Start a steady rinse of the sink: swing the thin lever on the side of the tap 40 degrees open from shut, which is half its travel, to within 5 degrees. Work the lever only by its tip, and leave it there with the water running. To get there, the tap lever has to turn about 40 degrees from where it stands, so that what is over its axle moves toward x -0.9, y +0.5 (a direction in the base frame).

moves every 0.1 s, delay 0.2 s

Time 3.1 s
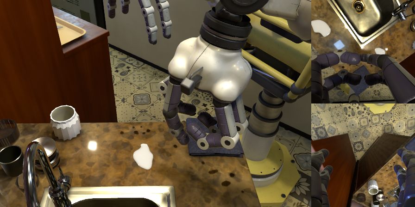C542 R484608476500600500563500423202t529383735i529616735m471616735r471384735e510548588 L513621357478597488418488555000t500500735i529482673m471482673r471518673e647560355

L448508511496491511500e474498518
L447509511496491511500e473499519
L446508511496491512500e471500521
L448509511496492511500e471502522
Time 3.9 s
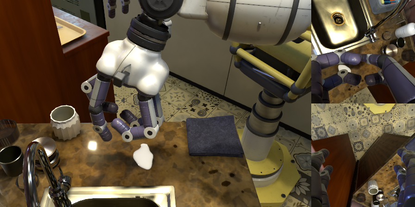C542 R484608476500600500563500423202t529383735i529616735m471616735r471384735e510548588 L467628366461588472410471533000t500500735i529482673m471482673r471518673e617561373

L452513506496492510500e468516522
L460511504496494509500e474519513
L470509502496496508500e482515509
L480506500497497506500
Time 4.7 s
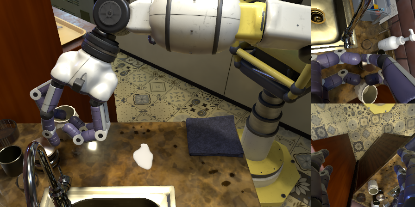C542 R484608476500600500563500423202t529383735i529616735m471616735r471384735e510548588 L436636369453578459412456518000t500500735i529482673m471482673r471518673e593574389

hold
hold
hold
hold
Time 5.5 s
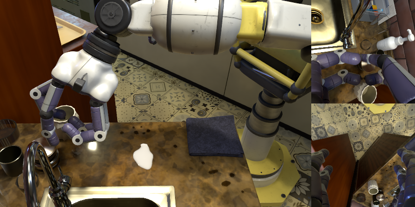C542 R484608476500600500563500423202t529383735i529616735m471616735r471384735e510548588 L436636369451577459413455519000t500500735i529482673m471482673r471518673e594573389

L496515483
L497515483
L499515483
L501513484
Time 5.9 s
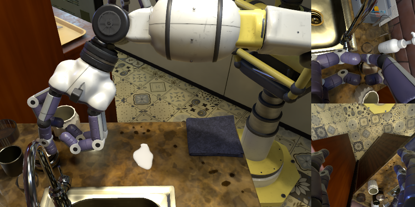C542 R484608476500600500563500423202t529383735i529616735m471616735r471384735e510548588 L435640363451577459413455519000t500500735i529482673m471482673r471518673e593576386

L503512486
L504508491
L506503496e505501490
L508498499e506501489
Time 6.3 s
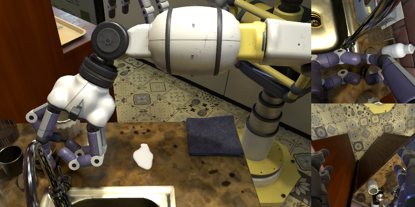C542 R484608476500600500563500423202t529383735i529616735m471616735r471384735e510548589 L435646357451577459413455519000t500500735i529482673m471482673r471518673e593579382

L510498500e508499489
L511498500e509496491
L512498500
L512500500
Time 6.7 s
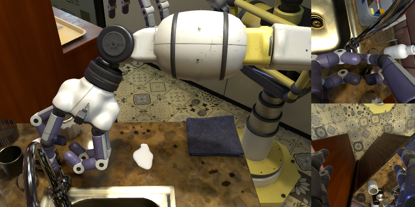C542 R484608476500600500563500423202t529383735i529616735m471616735r471384735e510548589 L438646356451576458413454519000t500501735i529482673m471482673r471518673e596579378

L511502500t500498499
L511502500
L510501500
L507502500t500497498
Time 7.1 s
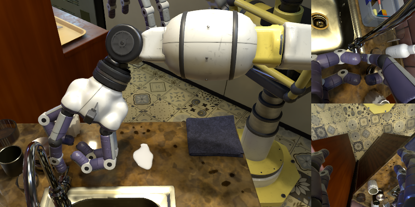C542 R484608476500600500563500423202t529383735i529616735m471616735r471384735e510548589 L442646356450576458413454519000t500501735i529482673m471482673r471518673e601576375

L505502500
L503502499t500497498
L502500500t500497499
hold
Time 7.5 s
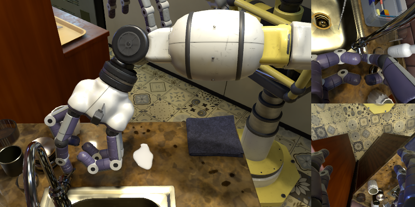C542 R484608476500600500563500423202t529383735i529616735m471616735r471384735e510548589 L446647356450576458413454519000t500501735i529482673m471482673r471518673e604574373

L501501500
hold
hold
hold
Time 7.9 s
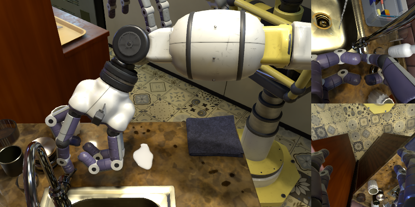C542 R484608476500600500563500423202t529383735i529616735m471616735r471384735e510548588 L446647356451577459413454519000t500500735i529482673m471482673r471518673e604574373

hold
L500500500
hold
hold
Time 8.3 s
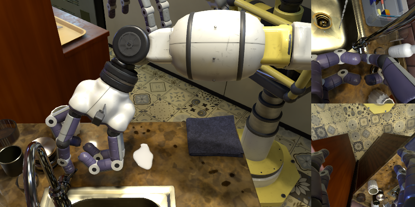C542 R484608476500600500563500423202t529383735i529616735m471616735r471384735e510548588 L446647356451577459413454519000t500500734i529482673m471482673r471518673e604574373

L499494501
L499487502
L501478505t501500500
L504471509t500501501
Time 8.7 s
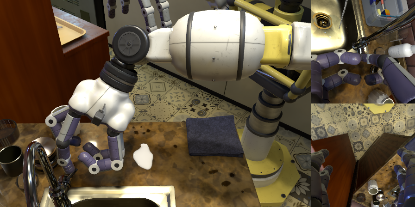C542 R484608476500600500563500423202t529383735i529616735m471616735r471384735e510548588 L446646356451577459413455519000t500499734i529482673m471482673r471518673e604574373

L509465514t500502501
L515462517
L519462519
L520465519e516478509
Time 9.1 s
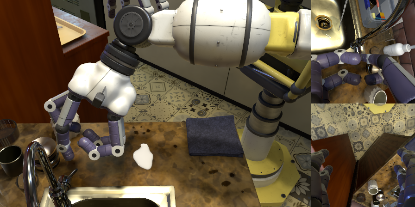C542 R484608476500600500563500423202t529383735i529616735m471616735r471384735e510548588 L448635359451577459413454519000t500499735i529482673m471482673r471518673e606570375

L519469518
L518473517
L513481512
L508489508
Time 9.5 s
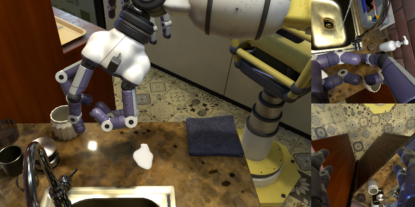C542 R484608476500600500563500423202t529383735i529616735m471616735r471384735e510548588 L456619367450576458413454519000t500500735i529482673m471482673r471518673e613561378

L503496504
L501499501
hold
hold
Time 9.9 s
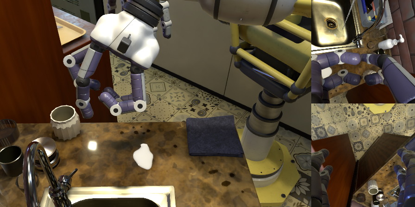C542 R484608476500600500563500423202t529383735i529616735m471616735r471384735e510548588 L460613371451576458413454519000t500500735i529482673m471482673r471518673e616558379

hold
hold
hold
L500501501
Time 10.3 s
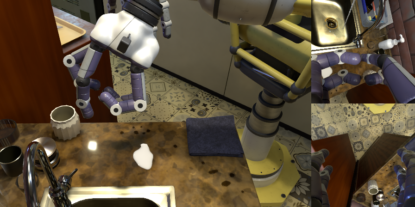C542 R484608476500600500563500423202t529383735i529616735m471616735r471384735e510548588 L460613371451577459413454519000t500500735i529482673m471482673r471518673e616558379

hold
hold
hold
hold
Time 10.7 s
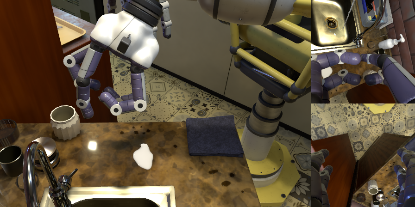C542 R484608476500600500563500423202t529383735i529616735m471616735r471384735e510548588 L460614372451577459413455519000t500500735i529482673m471482673r471518673e616558379

hold
hold
hold
hold
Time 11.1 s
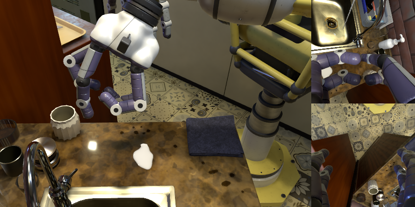C542 R484608476500600500563500423202t529383735i529616735m471616735r471384735e510548588 L460614372451577459413455519000t500500735i529482673m471482673r471518673e616558379

hold
hold
hold
hold
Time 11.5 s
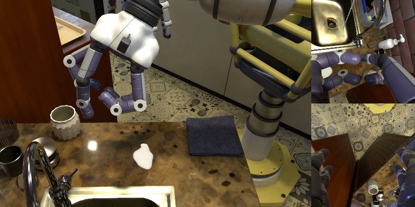C542 R484608476500600500563500423202t529383735i529616735m471616735r471384735e510548588 L460614372451577459413455519000t500500735i529482673m471482673r471518673e616558379

hold
hold
hold
hold
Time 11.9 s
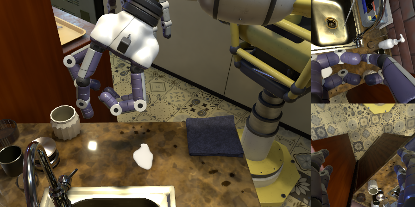C542 R484608476500600500563500423202t529383735i529616735m471616735r471384735e510548588 L460614372451577459413455519000t500500735i529482673m471482673r471518673e616558379

hold
hold
hold
hold
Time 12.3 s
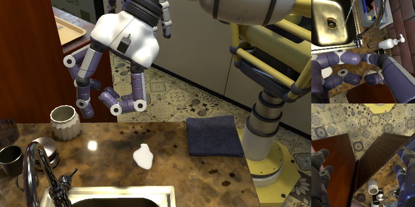C542 R484608476500600500563500423202t529383735i529616735m471616735r471384735e510548588 L460614372451577459413455519000t500500735i529482673m471482673r471518673e616558379

done
